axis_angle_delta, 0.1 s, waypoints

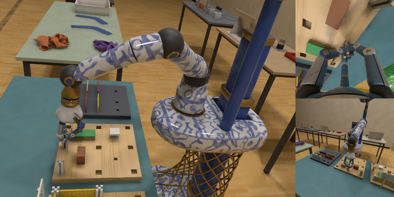R 578 174 53, 6 0 -100, 100 -1 6, 10, tips 0 -5 145, 15 8 146, -15 8 145. Base. Camera 497 920 692, -22 -83 -51, -98 17 15

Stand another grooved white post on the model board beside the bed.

position: 0.0 0.0 -0.9; gripper: 0.0; thumb: 0.0 1.1 -0.6; index: -1.9 -0.9 -1.1; middle: 2.0 -0.9 -1.2
base: 0.0 0.0 0.0
